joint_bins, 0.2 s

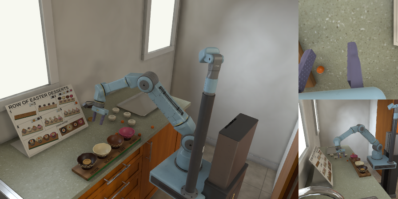R joints -19 40 -4 79 10 72 65, 617 249 107, -6 39 -92, 99 12 -1, 53. Torso joints 511. Base. Camera -422 1034 884, 56 -71 -43, -76 -64 7

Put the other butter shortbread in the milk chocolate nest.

134 136 114 116 141 121 156 188 128 128 128 128
